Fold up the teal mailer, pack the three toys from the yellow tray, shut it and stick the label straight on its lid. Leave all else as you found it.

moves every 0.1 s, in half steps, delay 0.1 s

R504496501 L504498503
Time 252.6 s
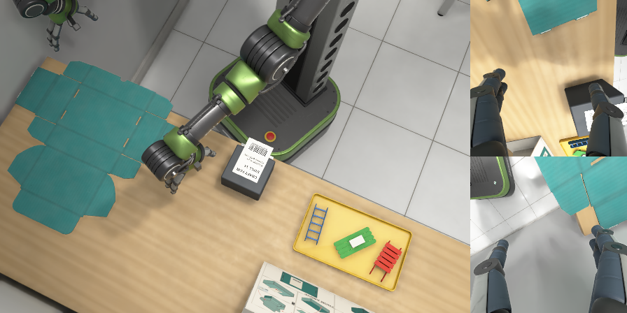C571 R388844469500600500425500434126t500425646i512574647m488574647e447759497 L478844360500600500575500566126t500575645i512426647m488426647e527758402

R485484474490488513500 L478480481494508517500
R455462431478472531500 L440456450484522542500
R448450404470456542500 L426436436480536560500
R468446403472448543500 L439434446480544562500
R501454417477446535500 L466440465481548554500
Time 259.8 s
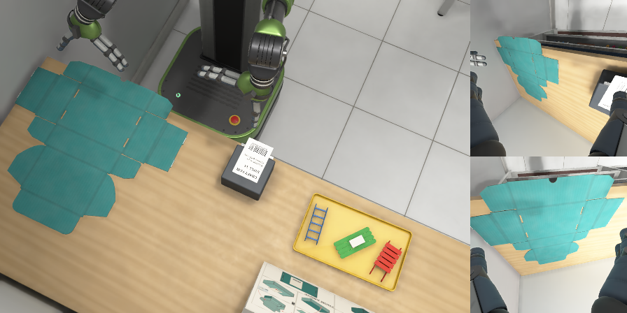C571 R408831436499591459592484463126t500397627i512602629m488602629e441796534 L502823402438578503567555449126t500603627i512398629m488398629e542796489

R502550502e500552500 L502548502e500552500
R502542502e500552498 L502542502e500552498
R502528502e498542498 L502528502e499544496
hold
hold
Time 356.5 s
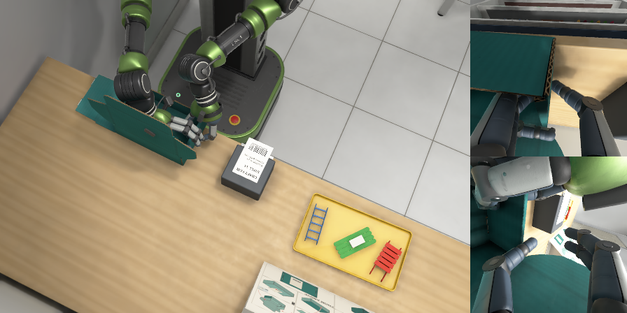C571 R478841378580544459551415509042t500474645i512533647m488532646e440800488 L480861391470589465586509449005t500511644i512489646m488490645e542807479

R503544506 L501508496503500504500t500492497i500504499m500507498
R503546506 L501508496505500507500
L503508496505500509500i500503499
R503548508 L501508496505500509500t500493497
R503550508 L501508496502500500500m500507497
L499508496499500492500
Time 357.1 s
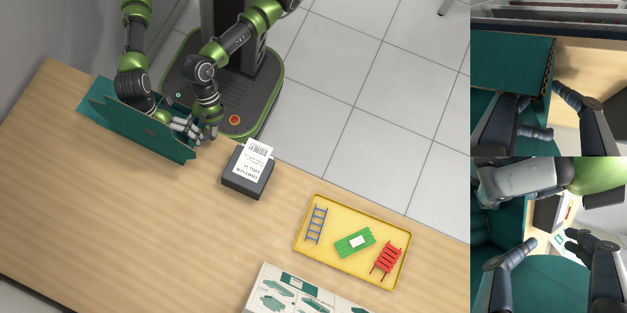C571 R478842378580543458551415510042t500474645i512533647m488532646e440800488 L480862391466588467585514450005t500511644i512489646m488489646e543807480

R505546509 L499506496494500485500
L496506497492500483500
L496506497492500483500
Rt500459499 L496506497494500483500
L499506496495500489500
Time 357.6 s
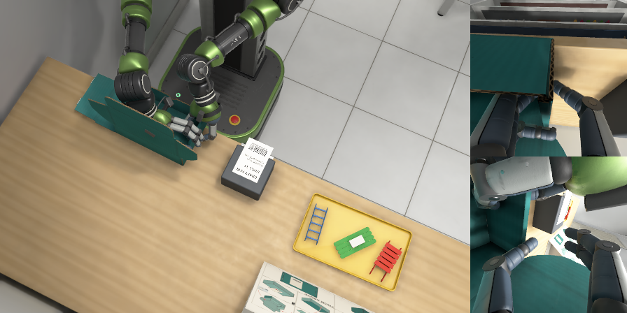C571 R478842378580543458551414510041t500474644i512533647m488532646e440800488 L480862391475589463586502449005t500511644i512488646m488490646e542807478

hold
hold
hold
hold
hold
hold
Lt500494498i500505498m500506498
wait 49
R505512511506494497500i500499500 L500504498
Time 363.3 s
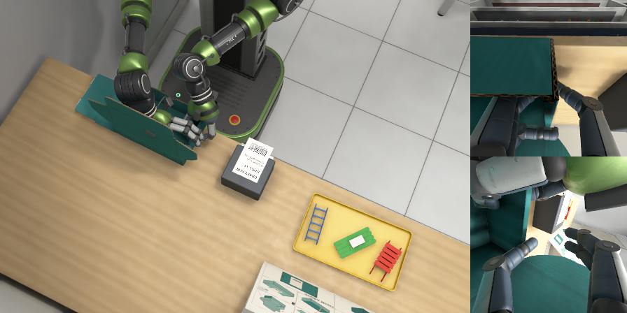C571 R478842378580543458551414510041t500474644i512533647m488532646e440800488 L480862391479590461586499449005t500511644i512488646m488490646e541807478

R509480511506490497500t500451496i500508500m500508501 L500502500t500487494i500512495m500511495
R511448511507488495500t500445493i500516500m500517501 L502500500t500478488i500520491m500519491
R508432513505490495500t500445488i500524500m500524501 L504496503t500474484i500523488m500523487
R491432525502492498500t500454485i500524499m500524499 L509496507t500475485i500524488m500524487
R474444541502496500500 L514494514m500525487
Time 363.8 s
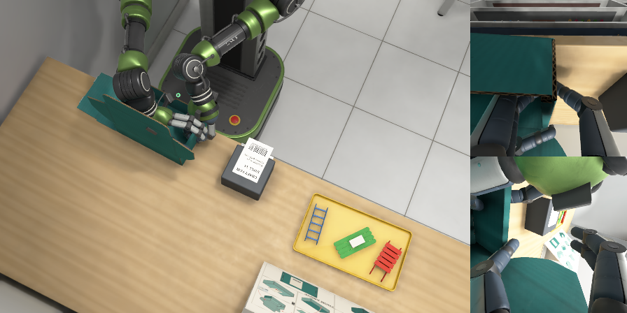C571 R481833379584542465549413511105t500429643i512551647m488551648e440800488 L480862391478590462586499449003t500509643i512490645m488488646e542807478

R460458559502500502500t500483491m500509499 L522498519i500520490m500528486
R454474573502504502500t500503502i500503500 L523498521
R454480575502506502500t500521510 L522498519498496500500i500522489m500524488
R452484572502506502500t500525511 L524500519
R452486572501506504500t500520507 L524502519500498500500
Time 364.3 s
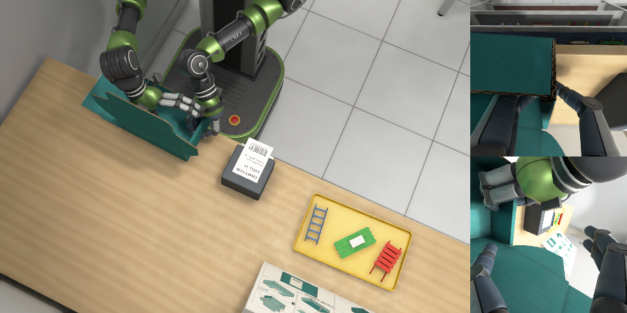C571 R472825392582544464550414510125t500421640i512563647m488563647e438804500 L484861394479590461587499450003t500509643i512489646m488490645e546806482

R455488569 L522502519
R469492550500504502500 L514500514
Rt500502501
L502500502
R500500502
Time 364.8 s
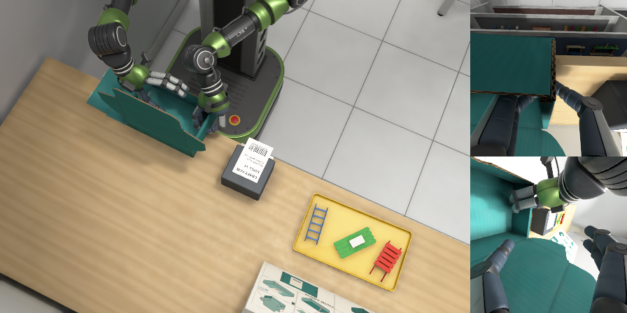C571 R465823403580545462552415508110t500436645i512563647m488563647e438806508 L487861397479590461587499450003t500509643i512489646m488490645e549806484

hold
hold
hold
R473500519502502500500 Lt500487494i500512495m500513495
R445500533502506500500 Lt500499500i500501500m500501500
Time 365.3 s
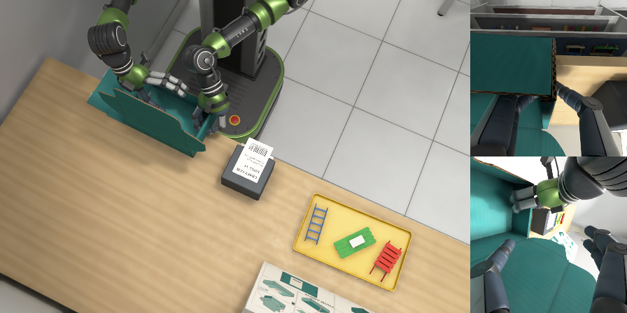C571 R464823403580545462552415508110t500436646i512563647m488563647e438806509 L488861397479590461587499450003t500509643i512489646m488490645e549806484

R424502544504508501500 Lt500501500i500499500m500499500
R419502546504510501500 Lt500502500i500497500m500497500
R419502548504510501500 Lt500503499i500497499m500497499
R419500546504510501500 Lt500509500i500492500m500491500
R421502546504510501500 L502498500502500498500t500520501i500484500m500483500
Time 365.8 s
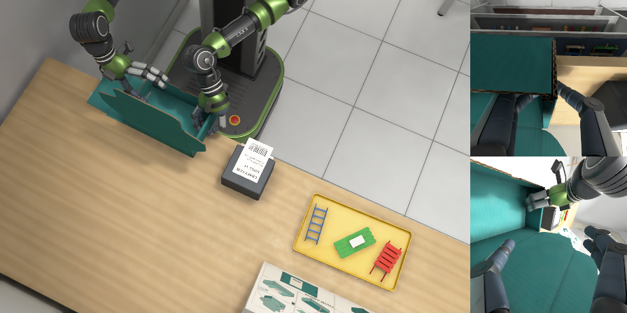C571 R448824412578547458552415502110t500436646i512563647m488563647e437806516 L487861397479590461587499450010t500513644i512486646m488486646e549806484

R421500546504510503500 L503498496506498497500t500525502i500477501m500476501
R419502548504510503500 L502498488515494492500t500528501i500473500m500472500
R424502544504508503500 L502498482522492487500t500528500i500471500m500471500
R445502531504506501500 L503496478528490484500t500527500i500472500m500472500
L503496478530490484500
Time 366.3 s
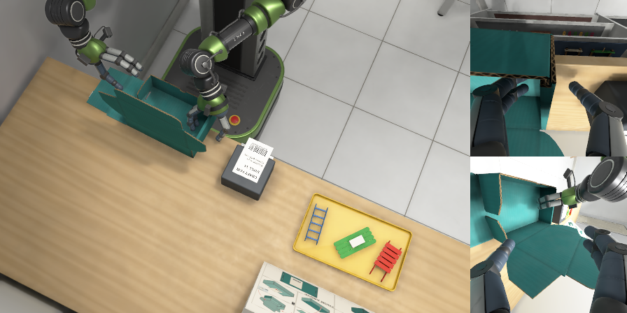C571 R431824421574549454553415496110t500436646i512563647m488563647e437807519 L488861395485594469588499453081t500550646i512452647m488452647e542807479

L502500482526492487500
L504506486517494490500
L505514495
L502518498504498497500
L502514502
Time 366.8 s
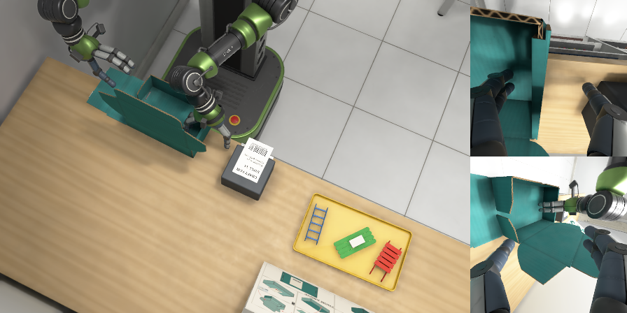C571 R429824422574549454553415494110t500436646i512563647m488563647e437807519 L489863392494598483590498457109t500564646i512438647m488437647e535807472

hold
hold
hold
hold
R508526543483498490500 Li500499500
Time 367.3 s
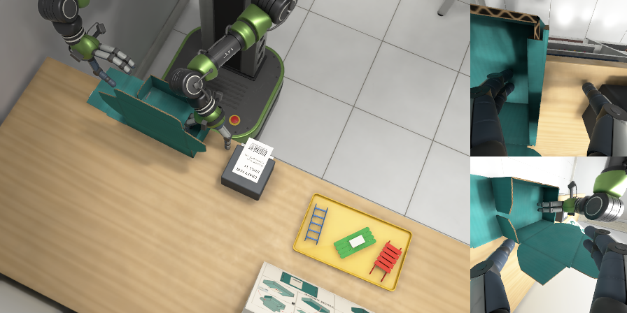C571 R429824422574549454553415495110t500436646i512563647m488563647e437807519 L489864392494599484590499457110t500564646i512437647m488437647e535807471

R515554585466494479500 L500504502
R523578618454494470500 L500506502
R524580622450494467500
R525582620450494469500 L500508502
R524586612449496471500
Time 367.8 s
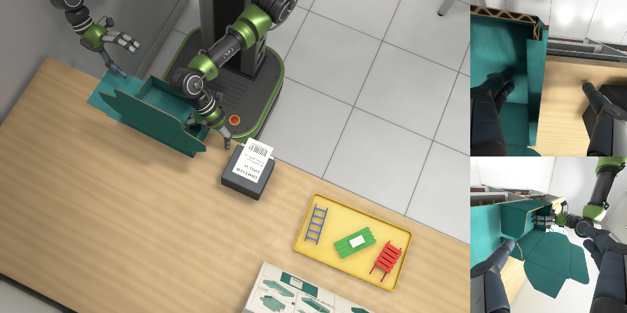C571 R433838444583518447535409523110t500436646i512563647m488563647e454804537 L489864392493599484590499457109t500564646i512437647m488437647e535807471

R524594590452500484500
R524602560456504496500 L500510502i500499500
R519600525464510509500 L500510502
R512590498472514516500 L500512502
R498558466485518518500
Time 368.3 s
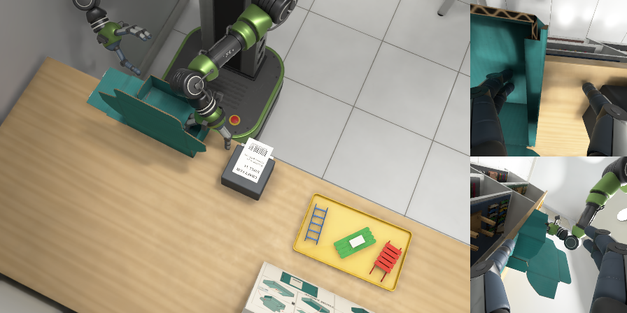C571 R437858455581498442533420550110t500436646i512563647m488563647e461803537 L489864392493599485590500457110t500564646i512437646m488437647e535807471

R489524446496520516500
R486494452 L500512502
R489476474501504504500
R491460491497496504500 L500512502497500496500
R492450497494490503500 Li500499501
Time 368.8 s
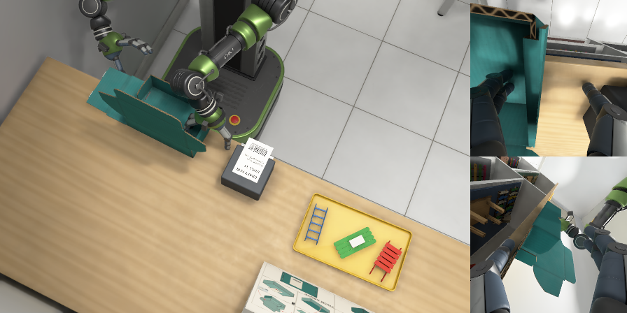C571 R435858447577502436542423549110t500436646i512563647m488563647e459803539 L489864392492599485590501457110t500564646i512437646m488437647e535807471

R493440491492488501500
R496438483494484497500
R504442470497480492500
R513452459500476486500
R518468452503472480500t500503500 Li500502502
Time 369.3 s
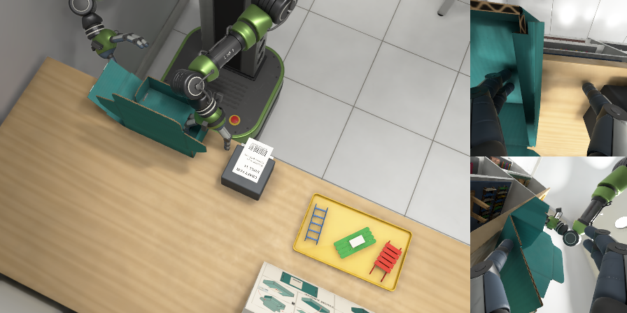C571 R435846443584497446533424556112t500434645i512563647m488563647e455804537 L488864392492599485590501457111t500564646i512435646m488437647e535807471

R519482450503472476500t500503500
R513492463502478482500t500503500
Li500502501
hold
Rt500500501 Li500502501
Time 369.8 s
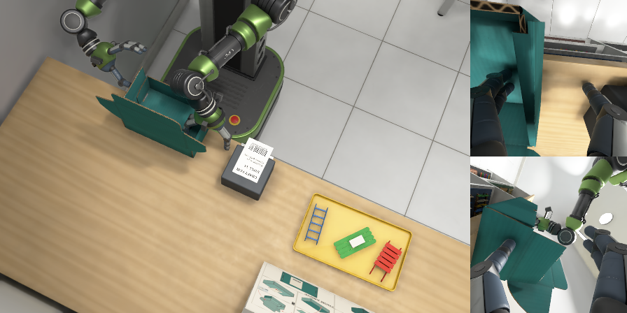C571 R437844437590489458517420557109t500437645i512563647m488563647e445806530 L488864392492599485590501457110t500564646i512436647m488437647e535807471

Li500502501
R503500496500500498500t500506501i500496500m500496500
R496500485511498491500t500512500i500488500m500488500 Li500503501
R489500474522496485500m500488500
R484500466531494480500t500512500i500488500m500488500
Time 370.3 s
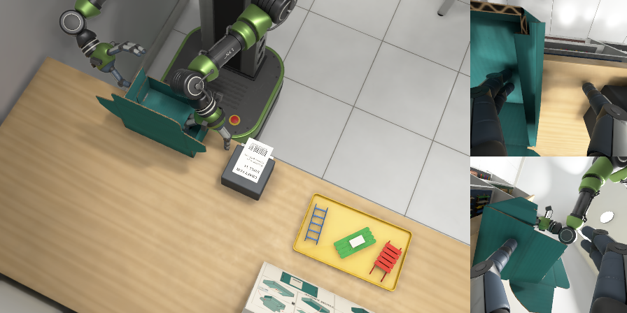C571 R436844435590488458514416552093t500444645i512554647m488554647e443807528 L488864392492599485590501457110t500564646i512436646m488437647e535807471

R483500463533494478500t500513500i500488500m500488500
R485504464533496480500t500513500i500488500m500488500
R488506468530496484500t500512500i500488500m500488500
R491508473528498488500t500503500i500498500m500498500 Li500504502
R493510477524500489500t500507500i500495500m500495500
